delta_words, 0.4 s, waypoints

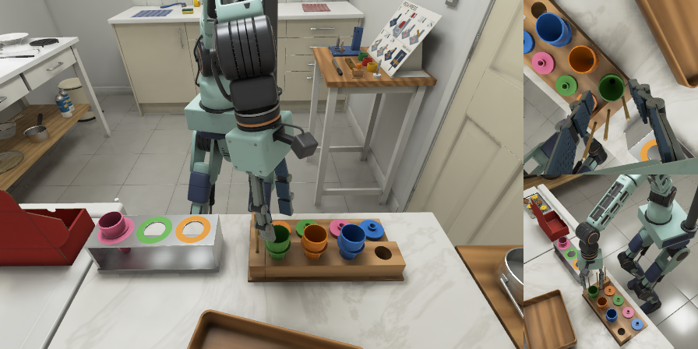R 18 380 347, 14 99 -10, -50 -1 -86, 57. Camera 533, -1 63 77, 100 2 0

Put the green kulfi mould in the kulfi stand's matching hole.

R right 1 down 41 near 1 tipaway 0
